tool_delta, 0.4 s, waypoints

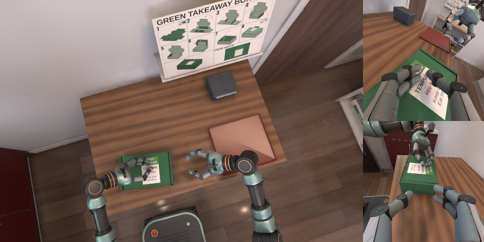R 38 1003 31, -84 54 -2, -14 -18 97, 40, tips 0 -29 146, 12 28 147, -12 28 147. L -146 1049 25, 81 48 33, 52 -31 -80, 9, tips 0 14 146, 12 -13 147, -12 -12 146. Base. Camera 1147, 0 98 21, 100 0 0

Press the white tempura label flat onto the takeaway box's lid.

R530485576497496525484t500513497i500491498m500492499 L495499502500499499503t500500500i500500500m500494503 B500500500
